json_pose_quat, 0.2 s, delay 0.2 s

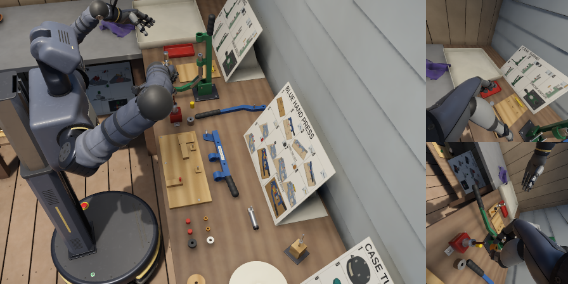R 432 93 174, 46 2 -89, -6 100 0, 4, tips 15 32 124, 16 59 125, 6 44 69, -10 40 61, -21 40 55. L 412 412 259, 68 -41 -61, -42 -90 13, 96, tips 15 12 123, 21 -106 124, 4 -106 125, -13 -107 122, -28 -104 102. Base. Camera 217 -1043 1172, 21 62 -75, 95 -31 1
{"right": {"position": [0.432, 0.093, 0.174], "rotation": [0.235, -0.029, 0.971, 0.006], "gripper": 0.004, "thumb": [0.015, 0.032, 0.124], "index": [0.016, 0.059, 0.125], "middle": [0.006, 0.044, 0.069], "ring": [-0.010, 0.040, 0.061], "little": [-0.021, 0.040, 0.055]}, "left": {"position": [0.412, 0.412, 0.259], "rotation": [0.153, 0.882, -0.164, 0.414], "gripper": 0.096, "thumb": [0.015, 0.012, 0.123], "index": [0.021, -0.106, 0.124], "middle": [0.004, -0.106, 0.125], "ring": [-0.013, -0.107, 0.122], "little": [-0.028, -0.104, 0.102]}, "base": [0.000, 0.000, 0.000]}

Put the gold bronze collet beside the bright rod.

{"right": {"position": [0.459, 0.004, 0.201], "rotation": [0.235, 0.059, 0.970, -0.015], "gripper": 0.000, "thumb": [0.016, 0.042, 0.121], "index": [0.018, 0.050, 0.122], "middle": [0.007, 0.044, 0.065], "ring": [-0.010, 0.040, 0.058], "little": [-0.021, 0.040, 0.053]}}
